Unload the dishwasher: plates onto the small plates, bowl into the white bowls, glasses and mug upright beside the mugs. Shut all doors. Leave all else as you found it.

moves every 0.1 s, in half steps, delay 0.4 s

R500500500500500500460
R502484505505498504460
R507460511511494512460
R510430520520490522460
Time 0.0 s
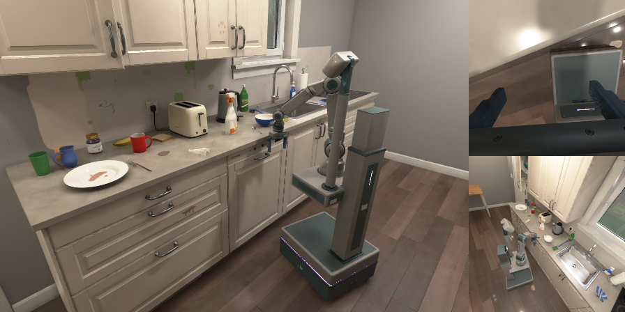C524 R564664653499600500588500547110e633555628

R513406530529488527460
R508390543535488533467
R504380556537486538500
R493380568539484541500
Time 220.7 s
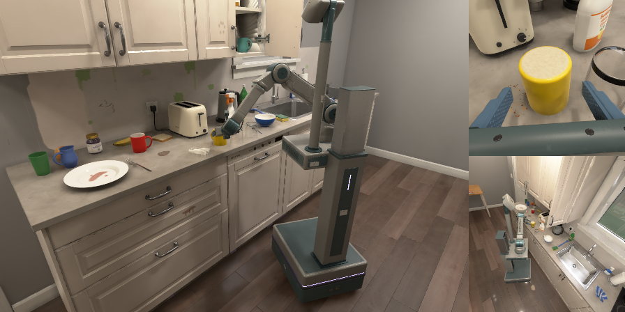C524 R476625619473547584595500531092e551538598

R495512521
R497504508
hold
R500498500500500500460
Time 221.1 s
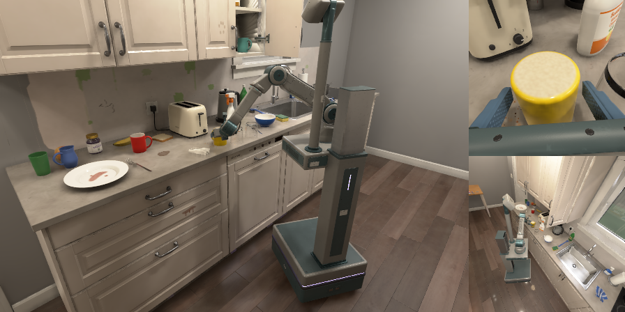C524 R474629627473546584595500531092e549540601

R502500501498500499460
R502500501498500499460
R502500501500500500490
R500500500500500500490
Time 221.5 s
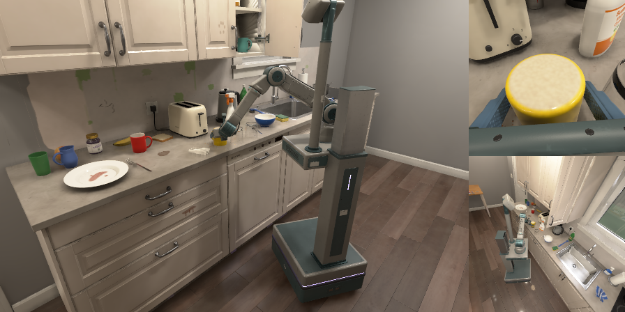C524 R473631630473546584595500531092e548542602

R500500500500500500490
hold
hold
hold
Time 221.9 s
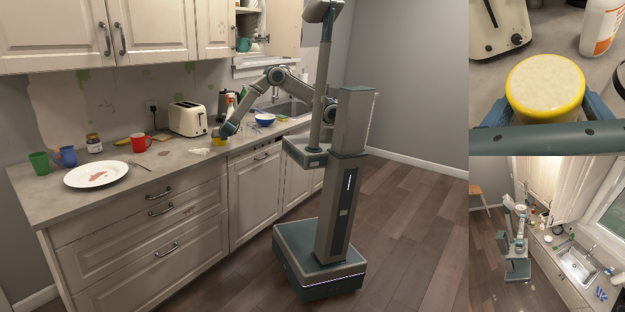C524 R473631630473547584595500531077e548541602

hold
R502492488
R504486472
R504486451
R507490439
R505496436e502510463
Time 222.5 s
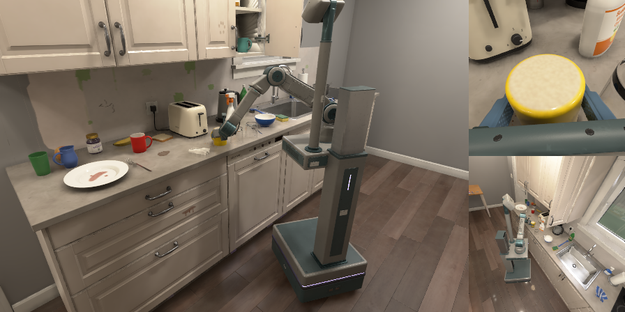C524 R473630629473547584595500531077e548541602

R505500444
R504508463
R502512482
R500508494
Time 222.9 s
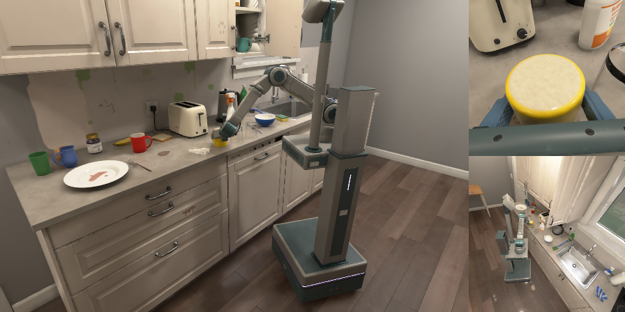C524 R474629618473547584595500531077e549542596

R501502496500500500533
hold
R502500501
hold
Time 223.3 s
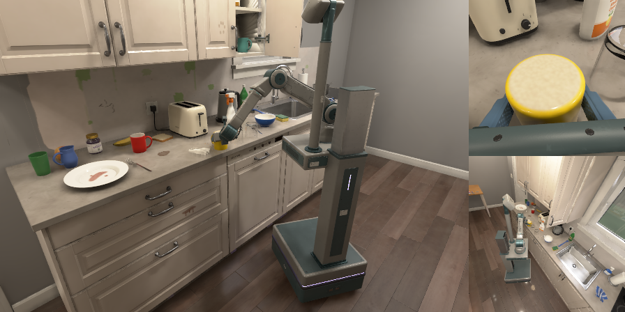C524 R474631612473547584595500531077e549544593

hold
hold
R497502501509492505500
R495504502516484510500
R495506502523478512500
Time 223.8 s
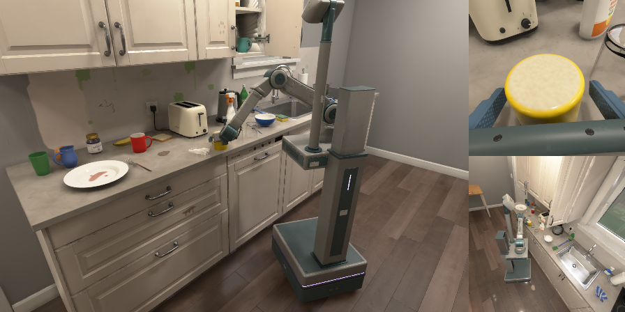C524 R475631612473547584595500531110e549544593

R492504504525476513500
R492506504526474516500
R490504503528472516500
R493506502528472516500
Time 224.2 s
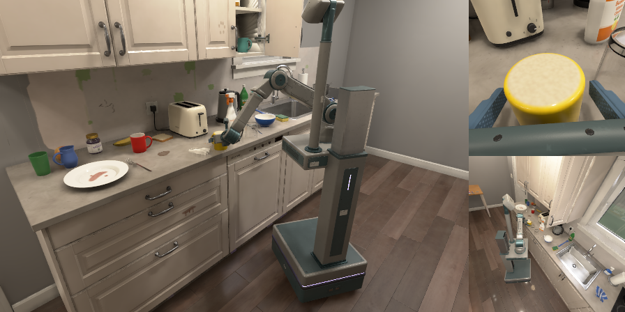C524 R474631613465539585593502537110e549544591

R494506500526474516500
R494504498523478512500
R496504499518482510500
R497502501511490506500
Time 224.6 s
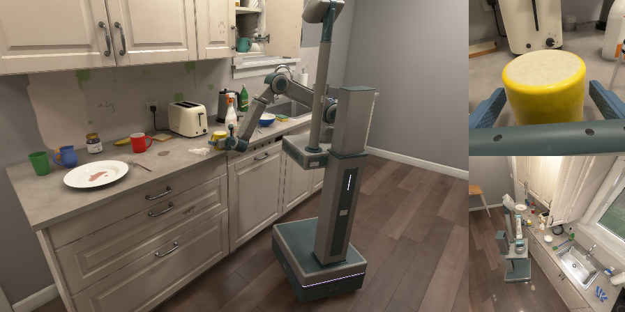C524 R472632613446518582584502555110e549548585

hold
hold
hold
R502498501500500500460
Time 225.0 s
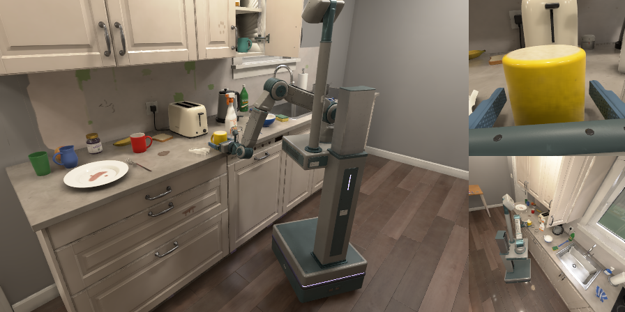C524 R471634613433501575575500567110e548554580

R502498501500500500460
R500500500500500500460
R500500500500500500460
R500500500500500500490
R500500500500500500490
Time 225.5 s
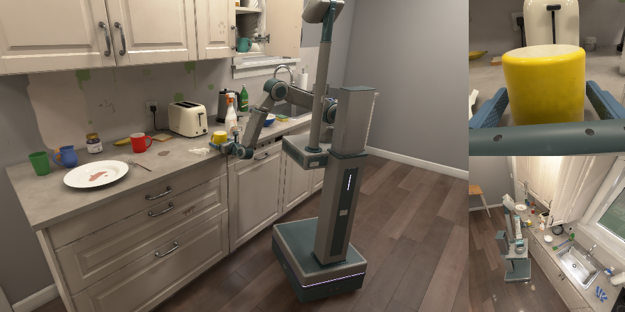C524 R471633613433500574574500567078e548554580

R500500500500500500490
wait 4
R504472495
R507442492
R512416489498496495500
R518408489495492483500
R522408499492484470500
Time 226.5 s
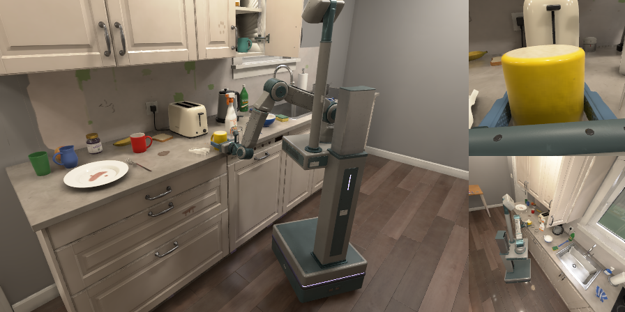C524 R471633613433500574574500567078e549553580

R526412511494476458500
R533408528511470455500
R536402542532466462500e598402553
R535404550550466473500
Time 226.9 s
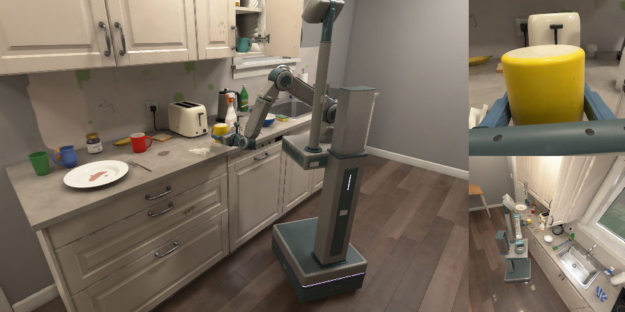C524 R473619611431505572572497569078e555540583

R534410554560468485500
R535412563566472493500
R537412570567476496500
R543410578568480498500
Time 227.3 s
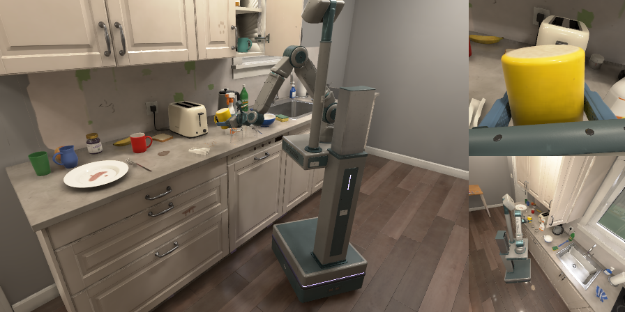C524 R480597617420521556548467581078e579512598

R547412584568484500500
R548416589570490501500
R548418589570494499500
R548422587571498497500
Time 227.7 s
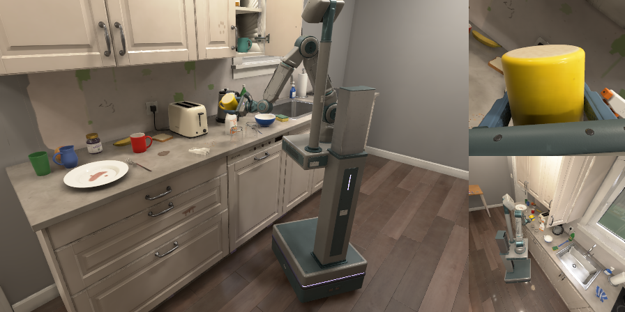C524 R488579631411501545531429563078e590504606

R547424584571500497500
R545424583570502493500
R541424584570504488500
R542420587566504481500
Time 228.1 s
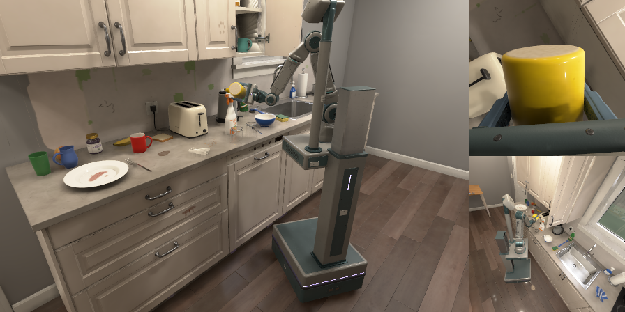C524 R497562649408481534527406522078e601500615

R539420588562506475500
R537418587560510468500
R536420585557516463500
R535422582556520460500
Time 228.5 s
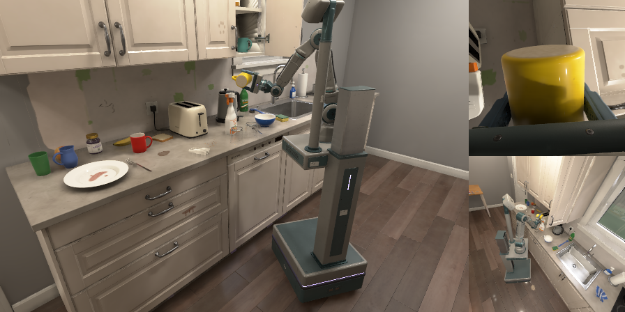C524 R506546667407473524521406473078e614497621

R532422579554522460500e568504498
R529422576556526462500e553504499
R528420571555528464500
R526422564552528467500
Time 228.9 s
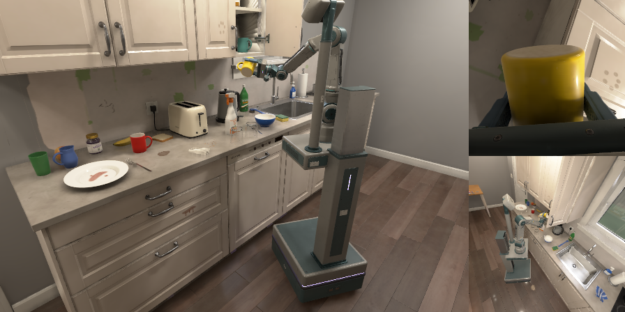C524 R514530685404486523495425434078e632496622

R522424558548526472500
R516434550541524478500
R513444541534520482500
R511454529526514486500
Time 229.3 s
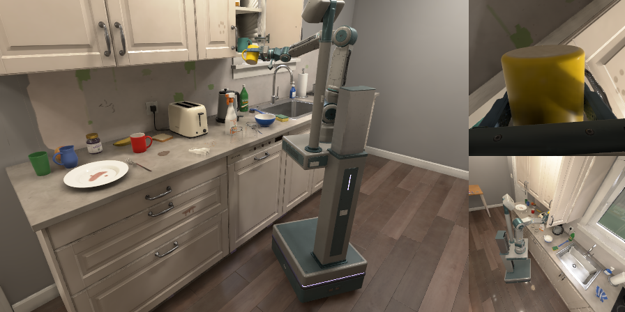C524 R520513701408500538464462415078e640497621

R507464522520510490500
R504480512
R501494504
hold
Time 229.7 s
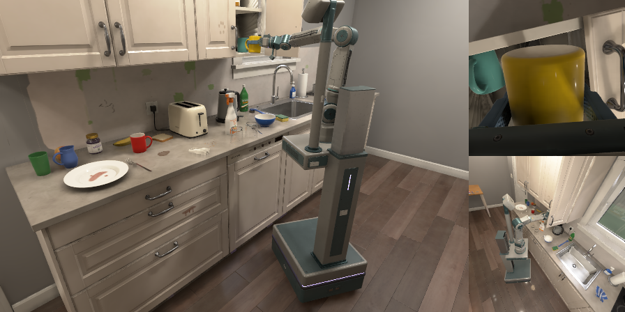C524 R524501711415501553447493416078e638497620

hold
R470500513500492500500
R440502526501484498500
R416506534501478498500
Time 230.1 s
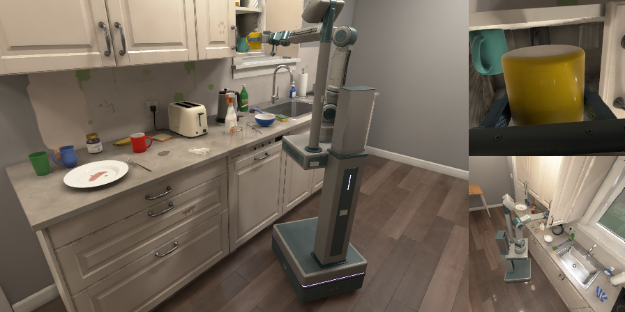C524 R525497713417500556444500417078e637496620

R411506537501478498500
R411504537503476499500
R412506539503476499500
R413506537501478498500
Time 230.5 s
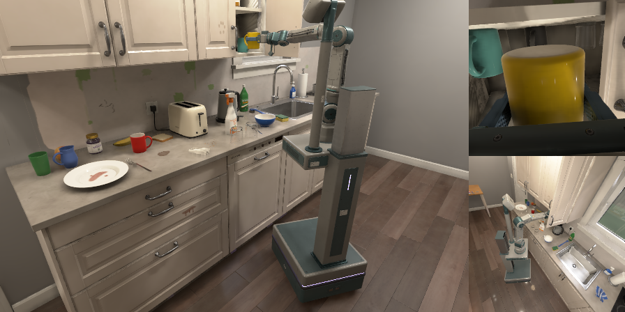C524 R517498717413501550450501413078e624496623

R413504531500480500500
R416504524500484500500
R418506518502490501500e423548545
R420504512502492501500
